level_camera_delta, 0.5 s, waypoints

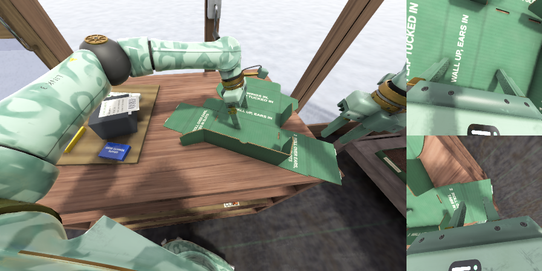R 372 303 231, -10 99 4, 92 11 -37, 40. L 144 354 367, 38 91 -16, -38 0 -92, 110. Base. Camera 372, 0 80 61, 100 0 0

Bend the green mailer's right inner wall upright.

R525534462499500500500 L501511500501500500501 B500500500
